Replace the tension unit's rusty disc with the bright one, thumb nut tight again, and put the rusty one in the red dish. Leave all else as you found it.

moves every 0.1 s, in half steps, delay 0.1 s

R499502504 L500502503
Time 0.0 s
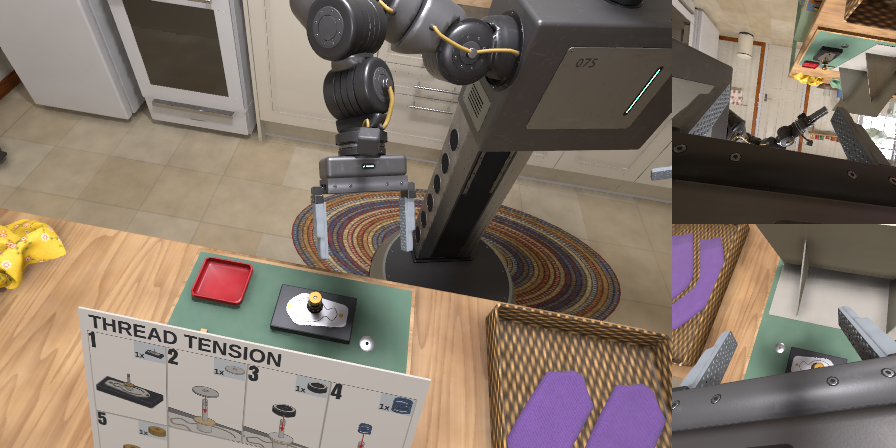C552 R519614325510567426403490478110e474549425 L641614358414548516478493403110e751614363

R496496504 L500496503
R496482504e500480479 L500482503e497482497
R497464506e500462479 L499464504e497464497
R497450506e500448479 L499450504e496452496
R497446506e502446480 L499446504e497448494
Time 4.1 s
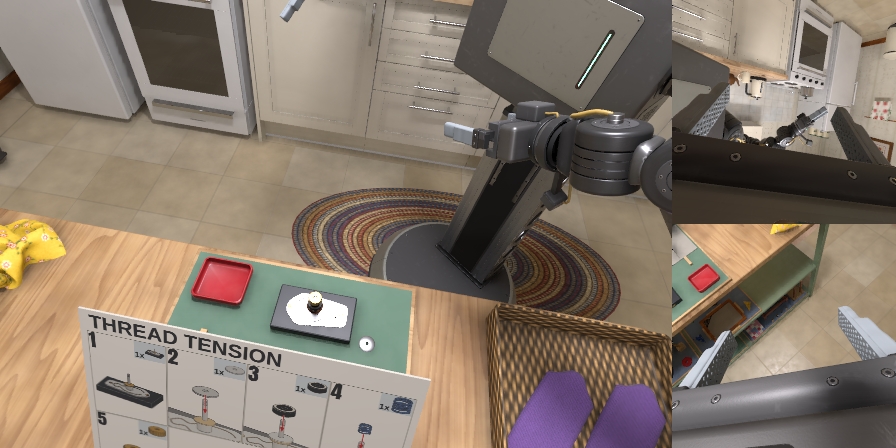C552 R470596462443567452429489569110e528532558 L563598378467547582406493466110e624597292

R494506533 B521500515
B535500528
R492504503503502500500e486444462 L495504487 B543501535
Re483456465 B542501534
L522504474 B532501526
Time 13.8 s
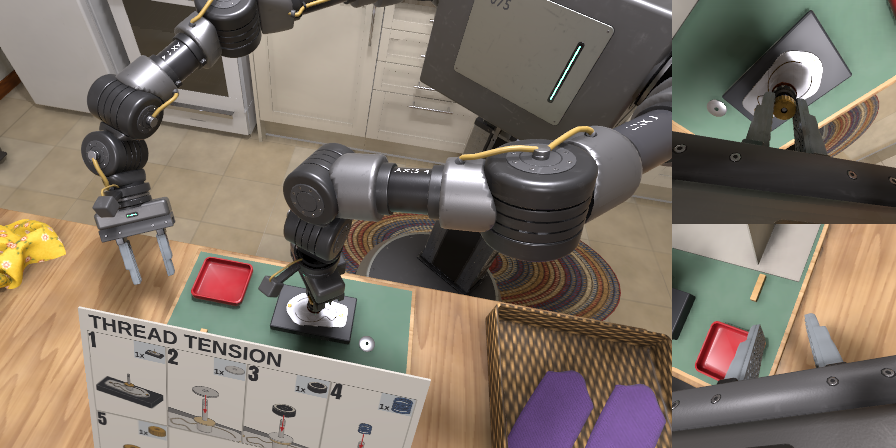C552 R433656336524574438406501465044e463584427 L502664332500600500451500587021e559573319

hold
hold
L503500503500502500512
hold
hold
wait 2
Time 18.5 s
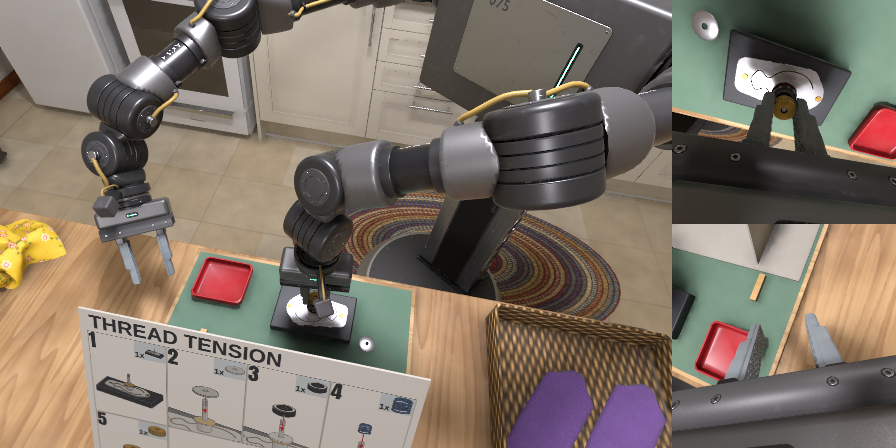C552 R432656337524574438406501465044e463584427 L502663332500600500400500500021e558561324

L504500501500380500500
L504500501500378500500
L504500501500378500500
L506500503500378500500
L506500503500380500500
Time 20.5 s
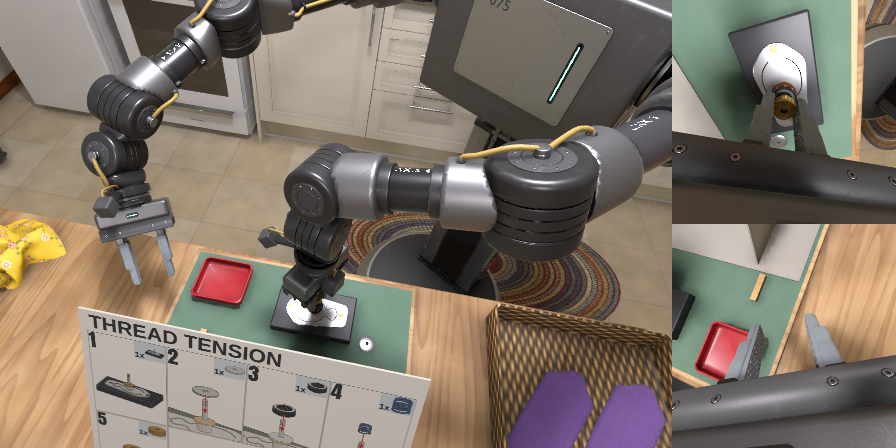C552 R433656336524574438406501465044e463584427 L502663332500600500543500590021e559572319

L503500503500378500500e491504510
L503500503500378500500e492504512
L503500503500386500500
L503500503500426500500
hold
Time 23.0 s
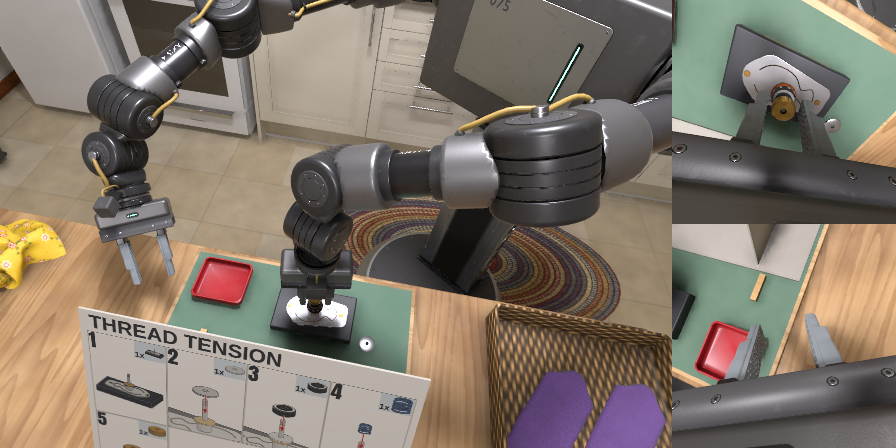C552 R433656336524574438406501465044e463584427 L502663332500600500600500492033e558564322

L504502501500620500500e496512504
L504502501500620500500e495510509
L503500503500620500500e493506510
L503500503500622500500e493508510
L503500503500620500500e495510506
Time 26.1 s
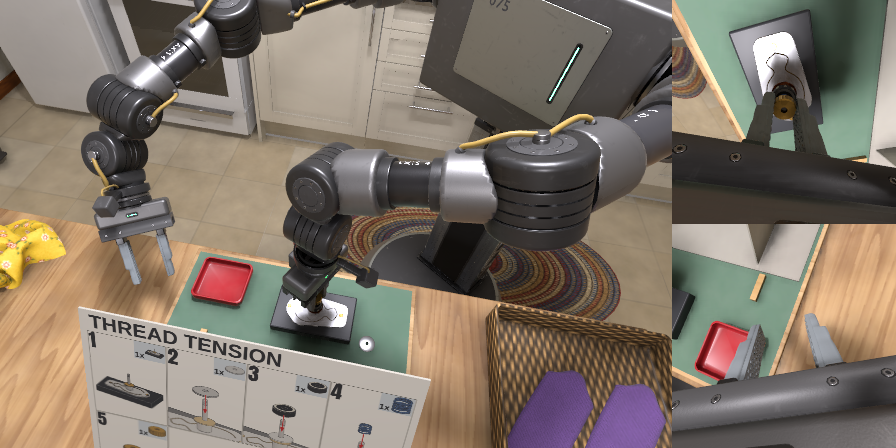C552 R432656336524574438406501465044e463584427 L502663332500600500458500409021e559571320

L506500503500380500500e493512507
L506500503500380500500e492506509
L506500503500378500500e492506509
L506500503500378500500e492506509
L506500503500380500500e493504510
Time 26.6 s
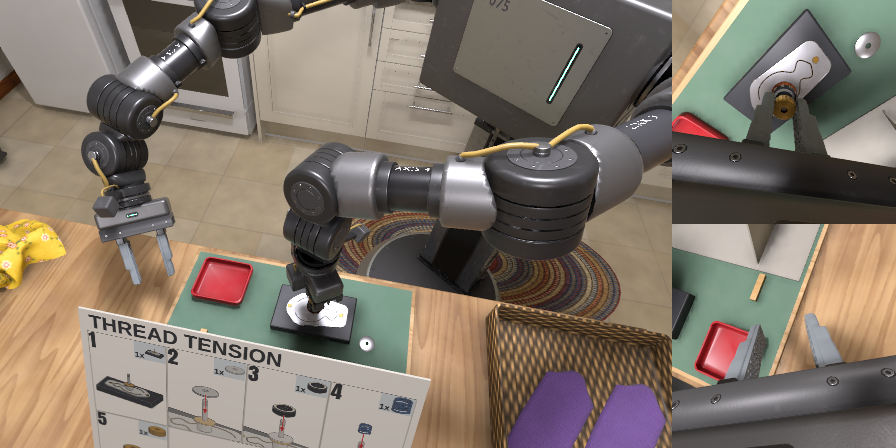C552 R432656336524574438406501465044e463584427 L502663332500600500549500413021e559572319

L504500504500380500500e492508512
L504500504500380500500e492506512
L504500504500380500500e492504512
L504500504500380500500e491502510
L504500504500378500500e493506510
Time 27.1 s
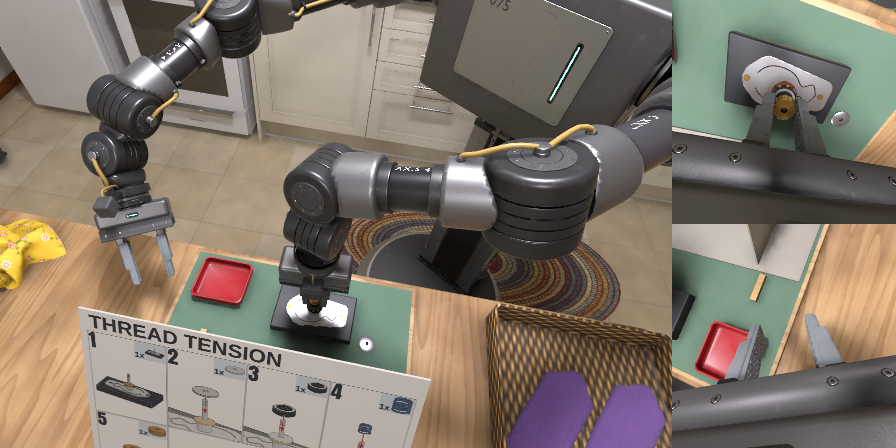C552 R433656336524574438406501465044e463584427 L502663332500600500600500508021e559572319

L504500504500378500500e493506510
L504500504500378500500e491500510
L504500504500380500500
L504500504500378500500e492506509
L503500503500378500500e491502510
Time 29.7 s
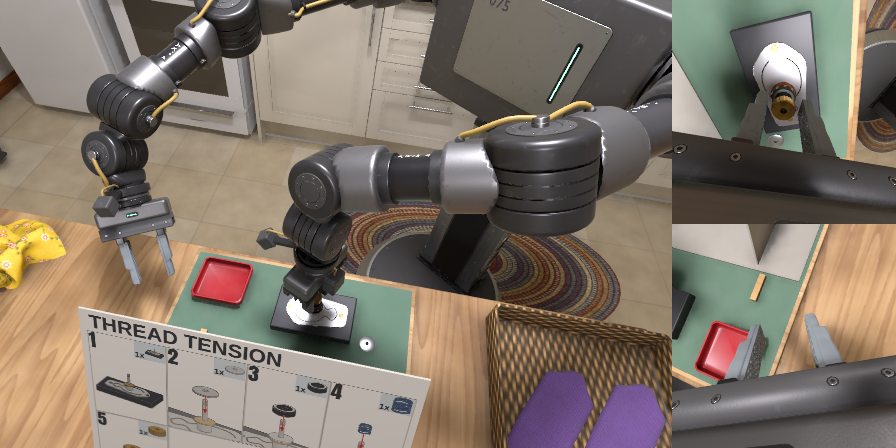C552 R432656336524574438406501465044e463584427 L502663332500600500565500576033e558565322

L504500501500620500500e496508504
L504502501500620500500e496514504
L504502501500620500500e493512510
L503500503500620500500e493506510
L503500503500620500500e495510506
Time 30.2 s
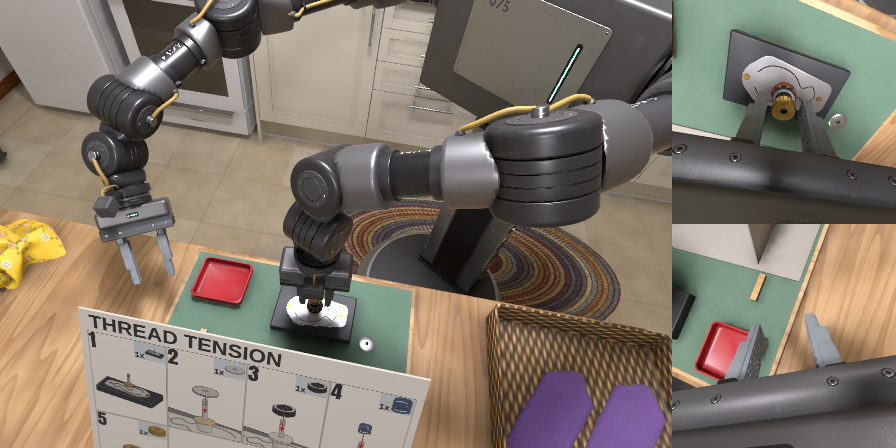C552 R433656336524574438406501465044e463584427 L502663332500600500598500481033e558564322

L504502501500622500500e496510504
L504502501500622500500e496508504
L504502501500622500500e493508510
L503500503500620500500e493504510
L503500503500620500500e493506510
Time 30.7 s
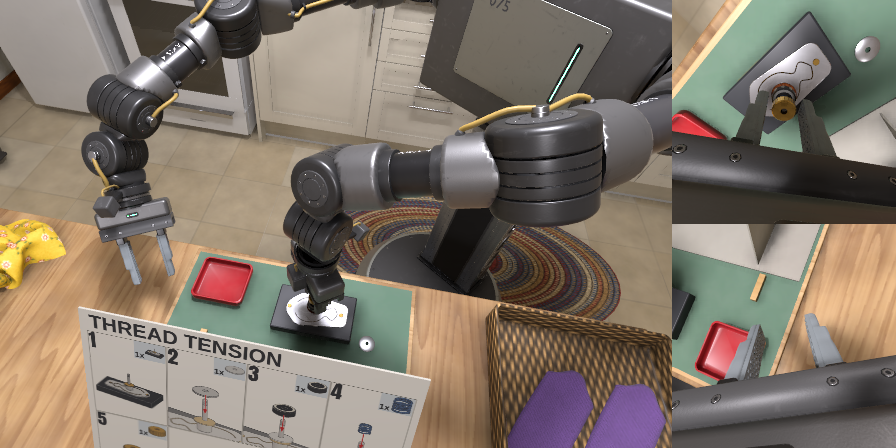C552 R433656336524574438406501465044e463584427 L502663332500600500533500406033e558564322

L506500503500620500500e496514504
L504500501500620500500e496512504
L504502501500622500500e493508510
L504502501500622500500e493510510
L504500501500620500500e493510510
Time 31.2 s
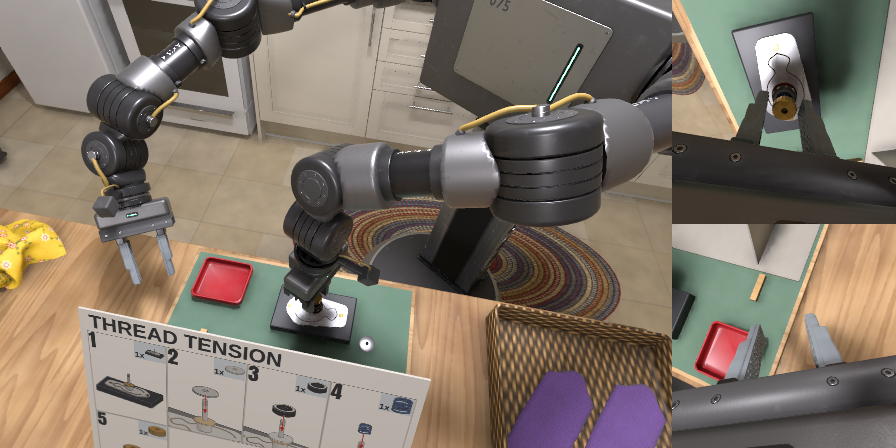C552 R433656336524574438406501465044e463585427 L502663332500600500435500424033e558563322

L504502501500620500500e493508510
L503502503500620500500
L504502501500596500500
L503500503500552500500
hold
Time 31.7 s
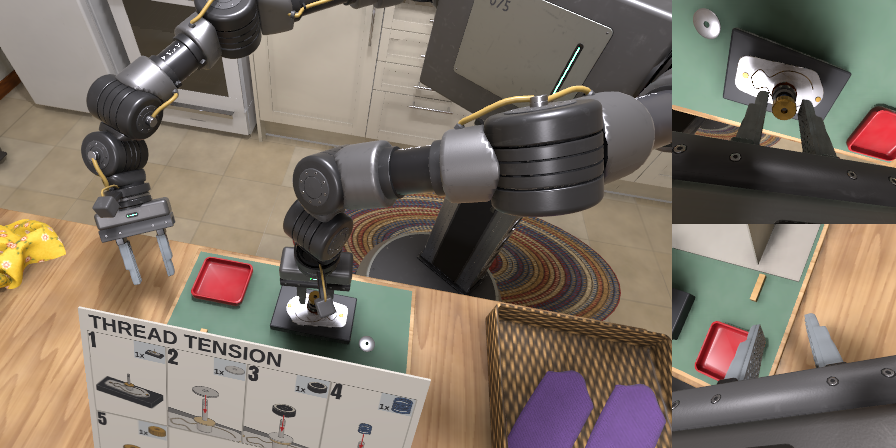C552 R432656336524574438406501465044e463584427 L502663332500600500401500517033e558561324

L503500503
hold
L504500501500498500467
hold
hold
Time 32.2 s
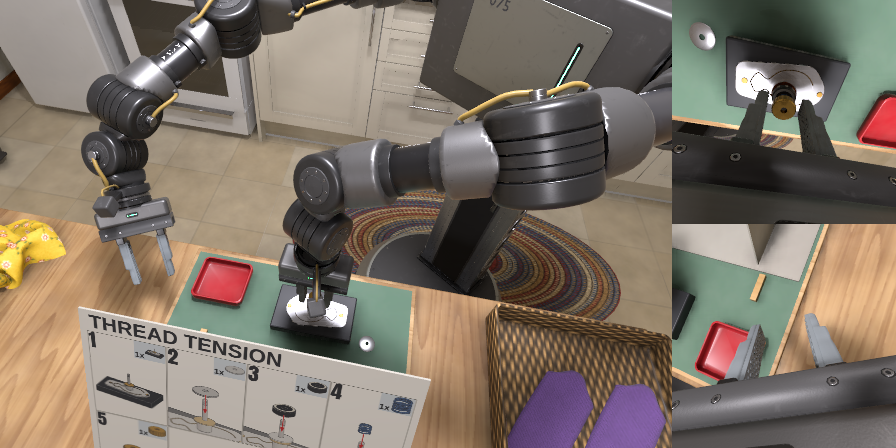C552 R432656336524574438406501465044e463584427 L502663332500600500402500520033e558561324

hold
hold
hold
L504502501500492500500
L504502501500454500500
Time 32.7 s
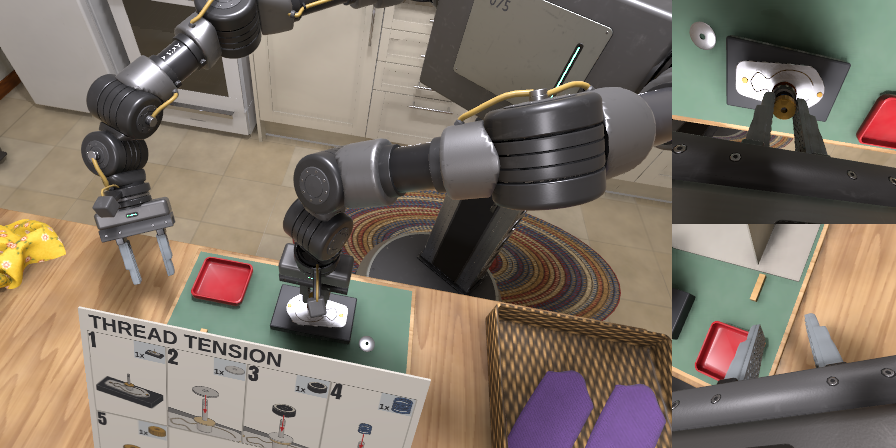C552 R432656336524574438406501465044e463584427 L502663332500600500402500519021e558560324

L504502501500412500500
L504502501500386500500
L504502501500380500500
L504502501500378500500
L504502501500378500500
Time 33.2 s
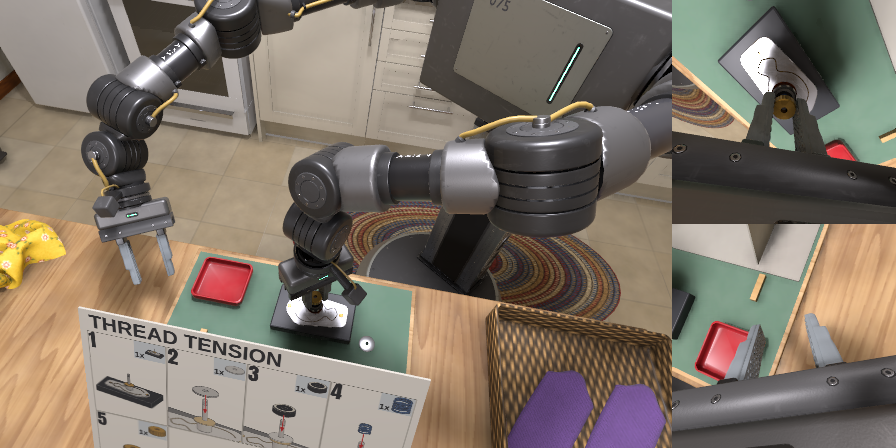C552 R432656336524574438406501465044e463584427 L502663332500600500418500442021e559566321

L506502503500378500500
L506502503500380500500e494528503
L506502503500378500500e493514507
L506502503500380500500e492504509
L506502503500380500500e492504509
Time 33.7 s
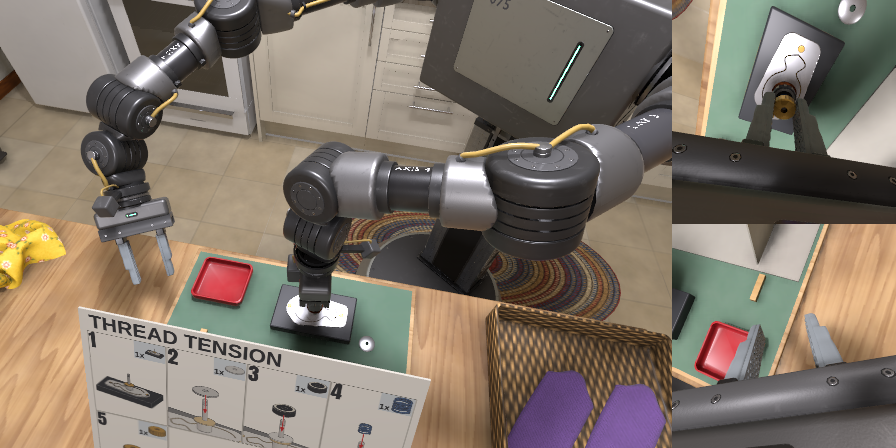C552 R432656336524574438406501465044e463584426 L502663332500600500510500400021e559572319

L506502503500380500500e492506509
L506502503500378500500e492504509
L504502504500378500500
L504502504499378499500e492510512
Re509502481 L504502504500380500500e491504513
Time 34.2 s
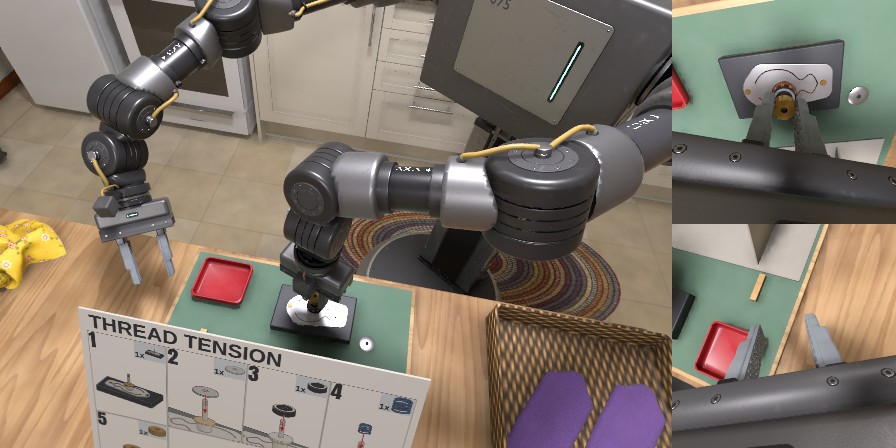C552 R433656336524574438406501465044e463584426 L502663332500600500591500458021e559572319

L504502504500380500500e492500512
L504502504500380500500e491504510
L504502504500378500500e489504512
L504502504500378500500e492502512
L504502504500380500500e493506510
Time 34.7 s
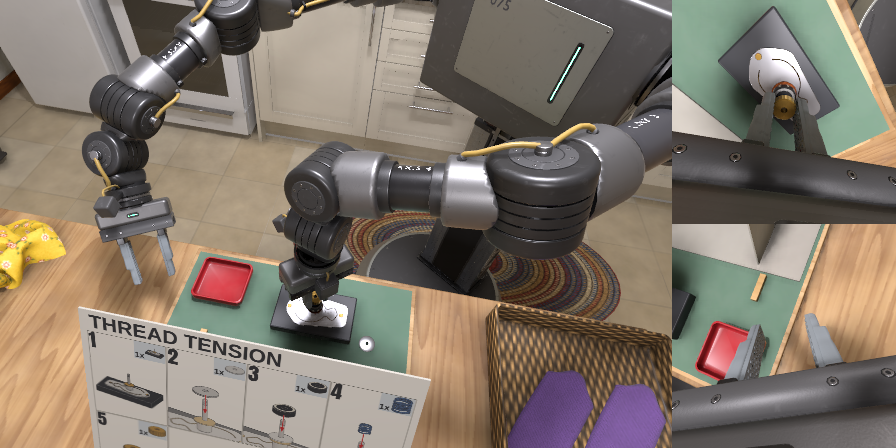C552 R433656336524574438406501465044e463583427 L502663332500600500582500557021e559572319

L504502504500380500500e493508510
L504502504500380500500e495508512
L503502503500380500500e492508512
L503502503500380500500e492508512
L503502503500386500500e492506512
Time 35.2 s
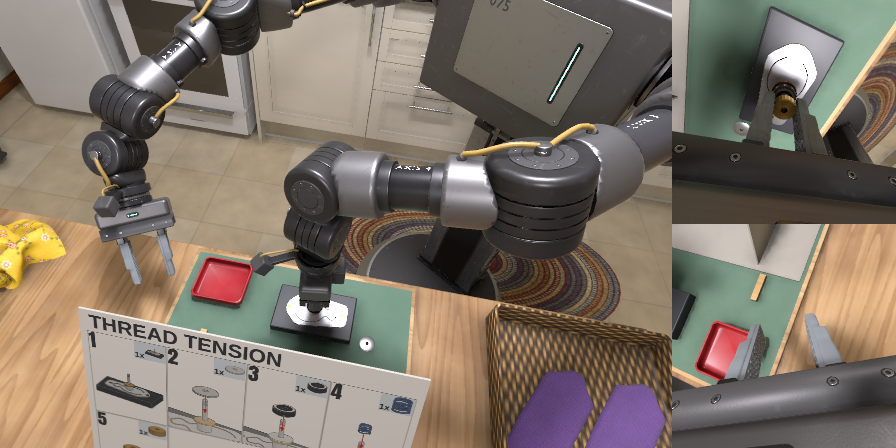C552 R433656336524574438406501465044e462583427 L502663332500600500492500600021e559572319

L503502503500424500500
L503502503500468500500
hold
hold
L503502503500500500512
hold
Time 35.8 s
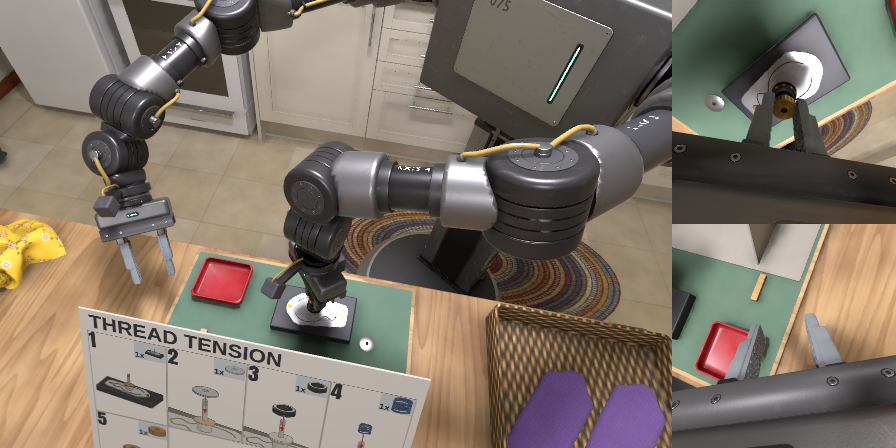C552 R433656337524574438406501465044e462583427 L502663332500600500450500587021e559572319

hold
hold
L504500501500508500500
L506500503500548500500
L504500501500590500500
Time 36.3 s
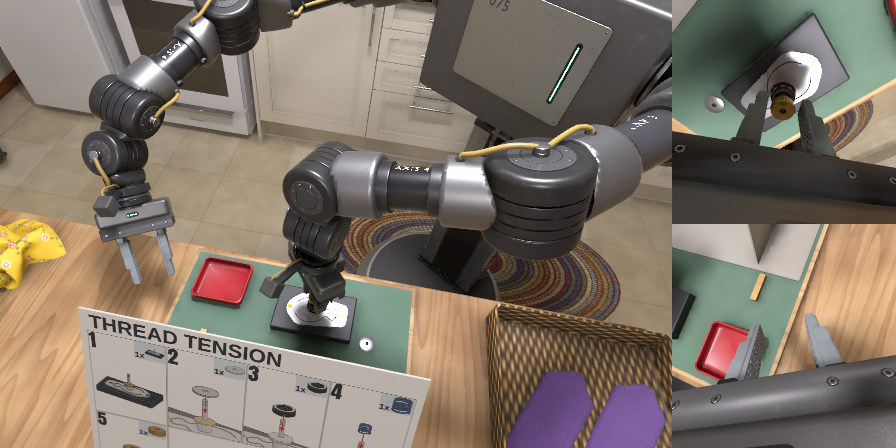C552 R433656337524574438406501465044e462583427 L502663332500600500454500589033e559572319

L504500501500614500500e489474517
L504500501500620500500
L504500501500622500500
L504500504500620500500
L504500501500620500500e493496510
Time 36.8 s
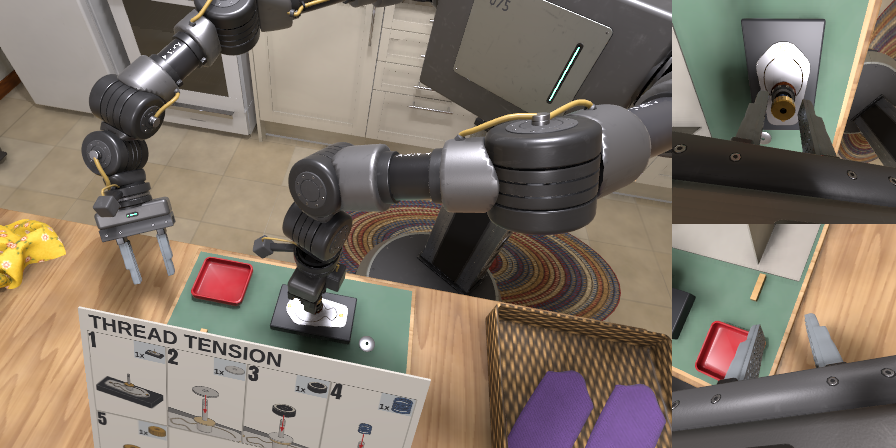C552 R433656337524574438406501465044e462583427 L502663332500600500549500587033e558565321

L504502501500620500500
L504502501500620500500e493510510
L503500503500620500500e493510510
L504500501500620500500e496514504
L504500501500622500500e496508504
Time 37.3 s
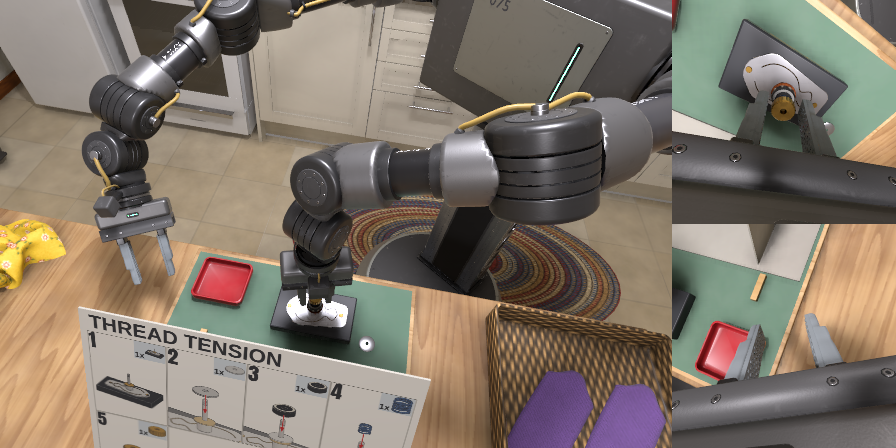C552 R433656337524574438406501465044e463584427 L502663332500600500600500502033e558563322

L504502501500620500500e493508510
L503502503500620500500e495510506
L503500503500622500500e493510510
L504500501500622500500e496510504
L504502501500620500500e493510510
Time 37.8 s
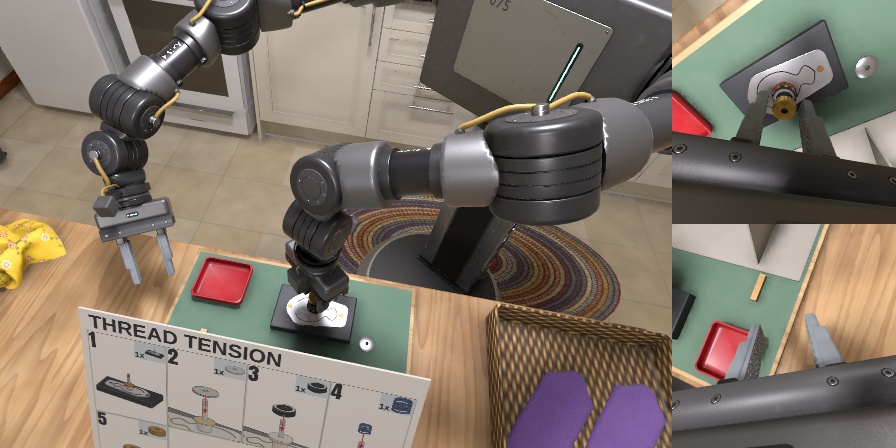C552 R433656337524574438406501465044e462584427 L502663332500600500542500409033e558563322

L504502501500620500500e496510504
L503502503500622500500e493510510
L504500501500620500500e493508510
L504500501500620500500e493508510
L504502501500622500500e493508510
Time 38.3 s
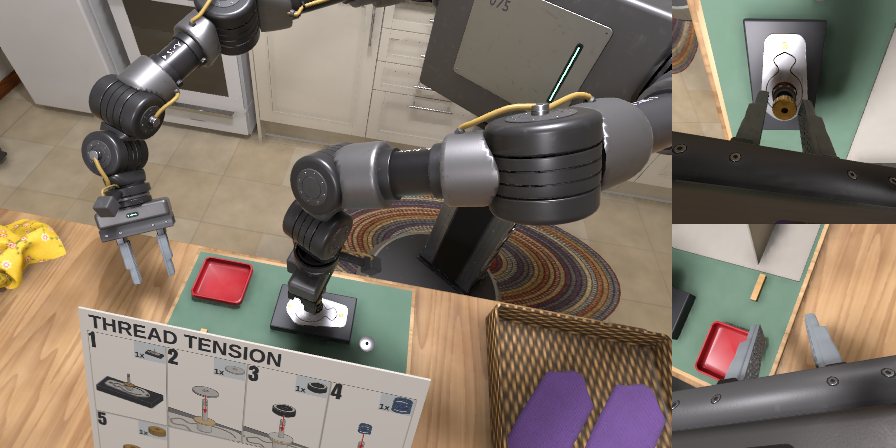C552 R432656337524574438406501465044e463583427 L502663332500600500443500418033e558563322

L504502501500620500500e493512510
L503500503500620500500e493508510
L504500501500620500500
L504502501500614500500
L504500501500574500500
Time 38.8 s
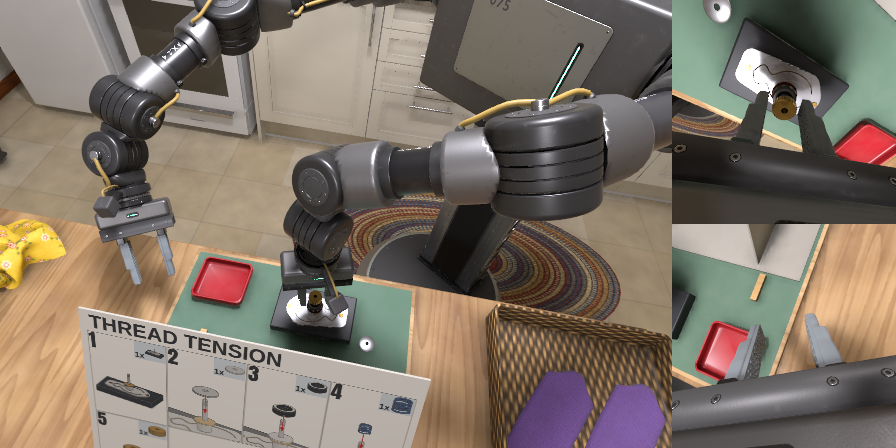C552 R433657336524574438406501465044e463583427 L502663332500600500400500497033e558562323

L504500504500532500500
hold
hold
hold
L504502501500500500467
hold
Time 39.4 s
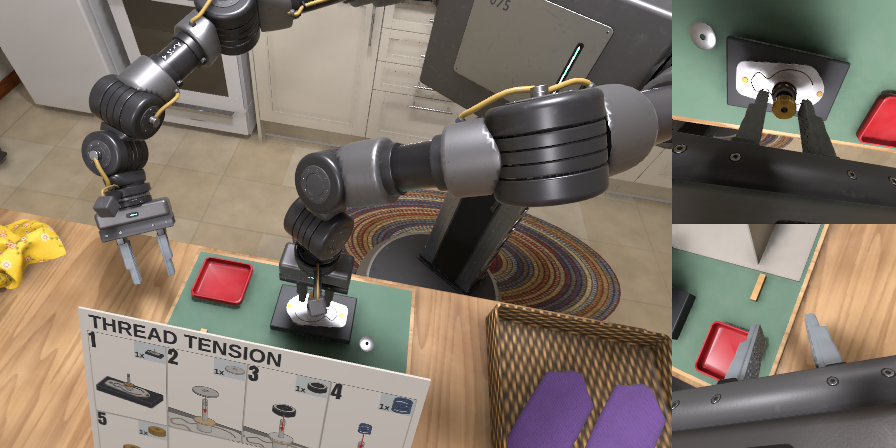C552 R433656336524574438406501465044e463583427 L502663332500600500402500520033e558560324

hold
hold
hold
hold
L504502501500474500500
L503502503500430500500
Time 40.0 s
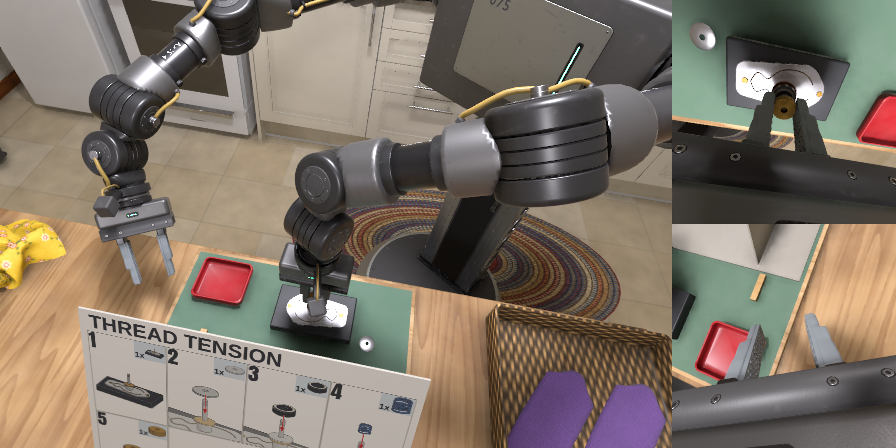C552 R433656337524574438406501465044e463583427 L502663332500600500402500520021e558560324

L503502503500394500500
L504502501500382500500
L504502501500378500500
L504502501500378500500
L506502503500378500500
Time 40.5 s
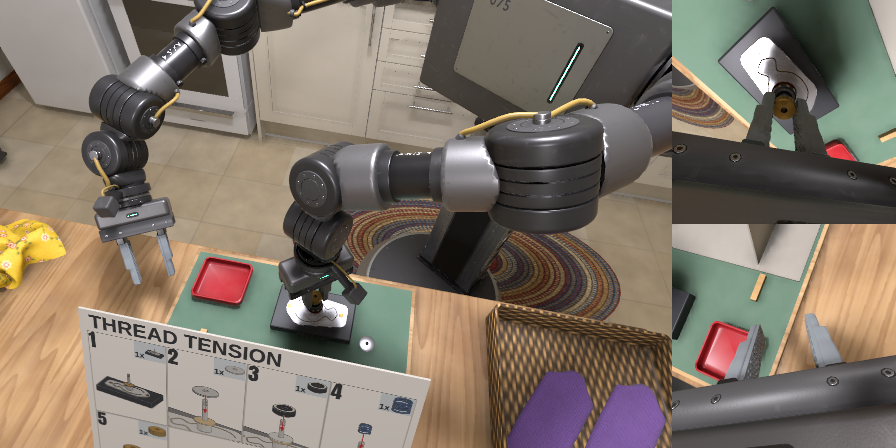C552 R433656337524574438406501465044e463583427 L502663332500600500418500443021e559566321

L506502503500378500500
L506502503500378500500e495524506
L506502503500378500500e495514509
L506502503500380500500e492508509
L506502503500380500500e492506509
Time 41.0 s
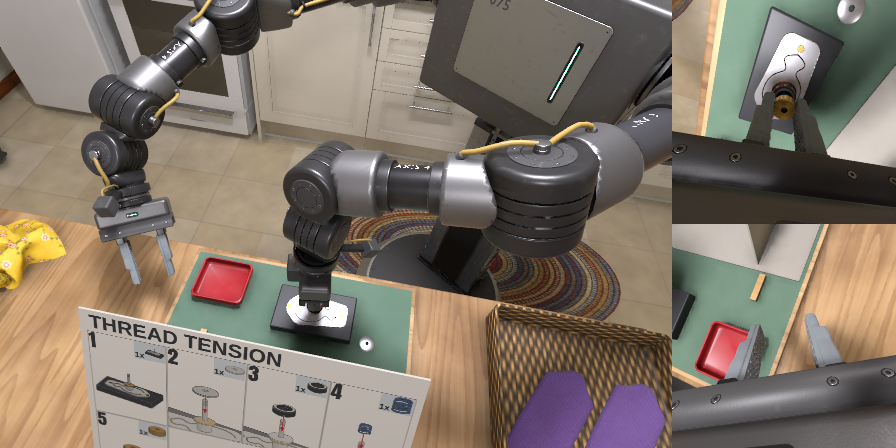C552 R433656337524574438406501465044e463584427 L502663332500600500520500402021e559572319

L506502503500380500500e495504512
L504502504500378500500e493504513
L504502504500378500500e492504512
L504500504499380501500e493506507
L504500504499378501500e493506507
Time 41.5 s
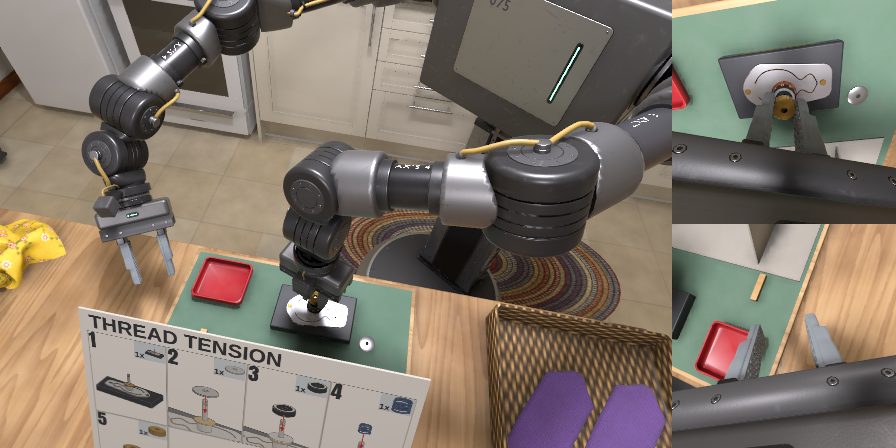C552 R433656336524574438406501465044e463583427 L502663332500600500591500458021e559571320

L504500504500378500500e496512510
L504500504500378500500e495508512
L504498504500380500500e492500512
L503498503500380500500e491498510
L503498503500378500500e492500512
